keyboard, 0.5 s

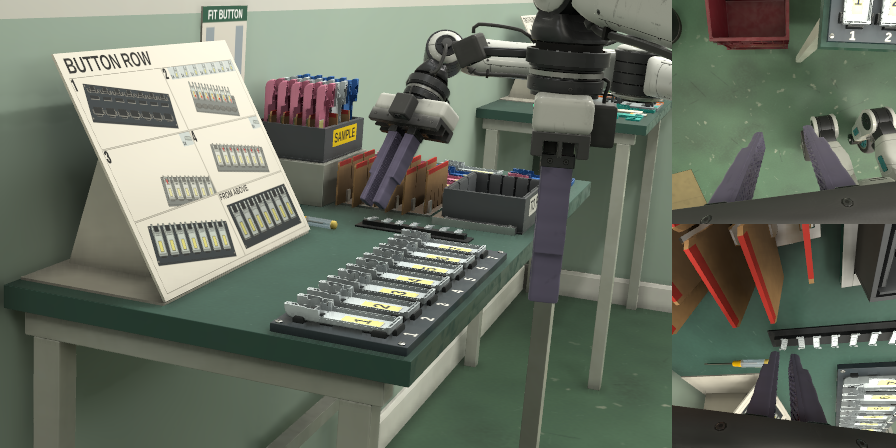R 80 333 1646, -38 82 -44, 76 0 -65, 13. L 201 257 953, 0 100 0, 18 0 98, 51. Base. Camera 379, 1 22 97, 100 -6 0

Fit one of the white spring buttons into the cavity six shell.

R> a1 f7
